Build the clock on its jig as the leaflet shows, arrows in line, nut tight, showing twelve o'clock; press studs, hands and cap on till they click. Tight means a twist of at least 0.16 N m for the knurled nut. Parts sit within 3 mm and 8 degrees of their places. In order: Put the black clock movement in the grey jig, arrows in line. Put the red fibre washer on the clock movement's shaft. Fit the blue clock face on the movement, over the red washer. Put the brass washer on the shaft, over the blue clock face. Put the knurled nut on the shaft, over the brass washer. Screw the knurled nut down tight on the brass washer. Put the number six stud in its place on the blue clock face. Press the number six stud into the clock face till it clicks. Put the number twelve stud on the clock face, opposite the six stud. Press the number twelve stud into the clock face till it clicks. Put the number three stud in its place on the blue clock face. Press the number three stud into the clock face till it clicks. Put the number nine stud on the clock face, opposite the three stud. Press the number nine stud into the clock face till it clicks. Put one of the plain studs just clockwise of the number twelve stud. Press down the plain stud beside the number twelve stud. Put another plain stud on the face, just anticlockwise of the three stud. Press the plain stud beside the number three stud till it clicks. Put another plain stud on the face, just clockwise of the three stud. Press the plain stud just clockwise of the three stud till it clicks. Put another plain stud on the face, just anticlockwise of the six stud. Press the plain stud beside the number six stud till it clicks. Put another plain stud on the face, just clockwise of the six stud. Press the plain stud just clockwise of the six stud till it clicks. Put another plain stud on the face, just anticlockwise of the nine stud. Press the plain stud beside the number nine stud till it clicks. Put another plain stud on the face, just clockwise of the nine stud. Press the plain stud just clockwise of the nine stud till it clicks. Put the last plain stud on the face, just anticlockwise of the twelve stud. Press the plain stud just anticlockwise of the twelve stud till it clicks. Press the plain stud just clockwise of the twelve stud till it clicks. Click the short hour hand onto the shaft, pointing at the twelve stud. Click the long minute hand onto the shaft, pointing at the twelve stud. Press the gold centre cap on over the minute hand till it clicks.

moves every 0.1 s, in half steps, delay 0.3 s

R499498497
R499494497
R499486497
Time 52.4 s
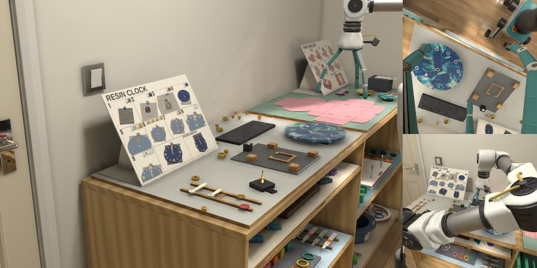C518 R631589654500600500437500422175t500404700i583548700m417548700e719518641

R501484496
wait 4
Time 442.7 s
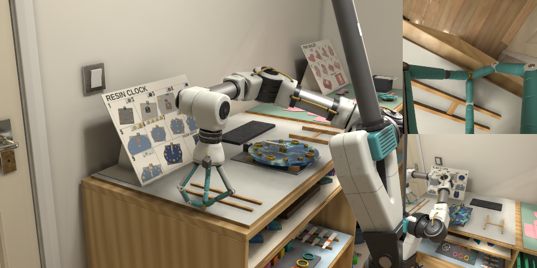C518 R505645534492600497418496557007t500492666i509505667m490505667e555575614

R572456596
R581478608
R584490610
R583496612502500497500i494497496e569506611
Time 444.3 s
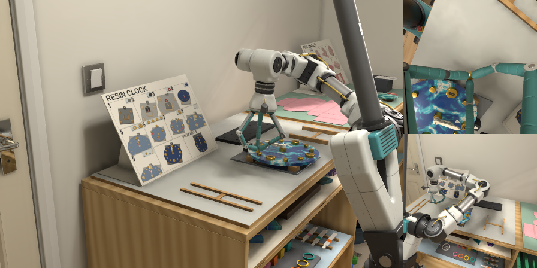C518 R549628595493600496418496557008t500492667i509505667m490506667e603572669

R581500608e640542534
R572506596e628540523
R561516580502500497500
R544520555
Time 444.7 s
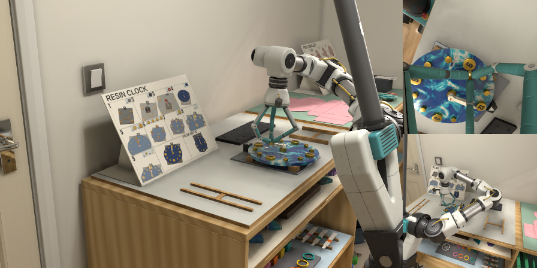C518 R562628613494600497418497557008t500491667i509505667m490506667e624579678

R524514532
hold
Rm506498497
hold
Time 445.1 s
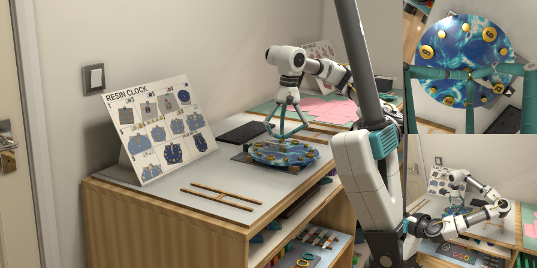C518 R573630628494600497418497557008t500491667i509505667m490506667e643585682

hold
hold
hold
R499496494
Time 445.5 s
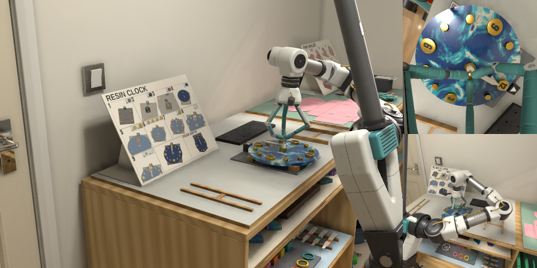C518 R574631630495600498418497557008t500491667i509505667m490506667e645586682

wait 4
R500502497t500504498i492498496m508497496
R499508494t500505497i491497495m509497495
R499512494
R499512494
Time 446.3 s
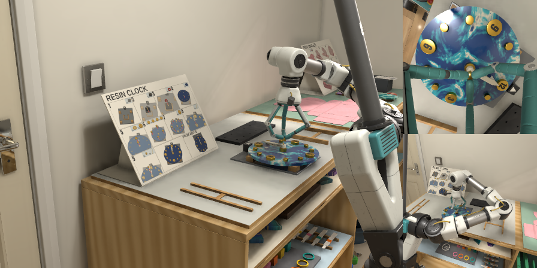C518 R574631629495600498418497557008t500491667i509505667m490506667e644585682

R501512496
R500512497
hold
hold
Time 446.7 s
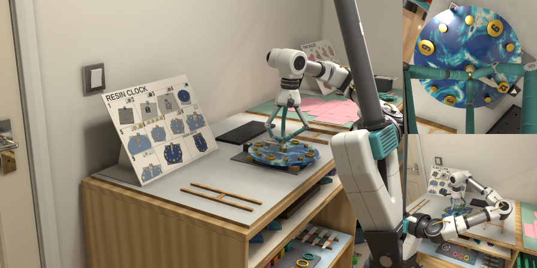C518 R574633629495600498418497557008t500492667i509505667m490506667e644586682

Ri490496495m510495495
Rt500506497i489495494m511495494
Ri487494493m512494493
hold
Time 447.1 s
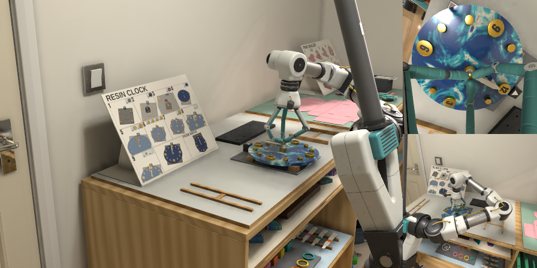C518 R574634629495600498418497557008t500492666i509506667m490507667e644587682

R501504498t500511493i482491488m518491488
R501508498t500516489i477489484m522488484
R501510498i477488484m523488484
R501512498m523487484
R501514498
